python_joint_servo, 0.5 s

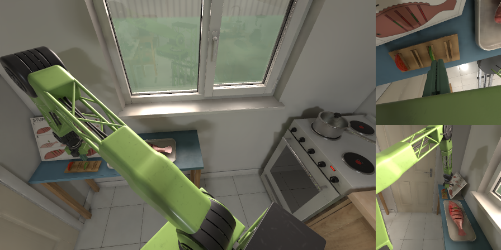R joints -12 58 98 0 24 54, 879 171 73, -1 0 -100, -67 -74 1, 1. Torso joints 816. Camera -1 136 942, 52 -51 -68, -71 -71 0
arm.servo_j([-0.207, 1.018, 1.713, -0.007, 0.416, 0.950])
arm.gripper.move(0.001)
torso.move(0.816)

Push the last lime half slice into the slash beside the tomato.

arm.servo_j([-0.224, 1.050, 1.677, -0.003, 0.416, 0.965])
arm.gripper.move(0.026)
